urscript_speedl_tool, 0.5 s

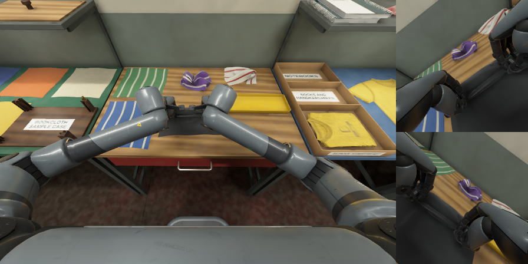R 33 501 441, -7 100 0, -8 -1 100, 0, tips 17 43 121, 24 57 124, 6 56 123, -13 53 121. L -112 502 439, 7 100 1, 0 1 -100, 0, tips 17 -44 121, 24 -57 124, 6 -55 124, -13 -52 121. Base. Head 0 55. Camera 1305, 0 82 58, 100 0 0

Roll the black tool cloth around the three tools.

speedl(in_tool([0.001, 0.007, 0.001, 0.00, 0.00, 0.00]), a=5) # right
rq_move(255) # right
set_thumb([0.000, 0.000, 0.000]) # right
set_index([0.000, 0.000, 0.000]) # right
set_middle([0.000, 0.000, 0.000]) # right
set_ring([0.001, -0.004, 0.000]) # right
speedl(in_tool([0.000, -0.005, 0.000, 0.00, 0.00, 0.00]), a=5) # left
rq_move(254) # left
set_thumb([0.000, 0.000, 0.000]) # left
set_index([0.000, 0.000, 0.000]) # left
set_middle([0.000, 0.000, 0.000]) # left
set_ring([0.000, 0.000, 0.000]) # left
set_base([0.000, 0.000, 0.000])
set_head([0.00, 0.00])
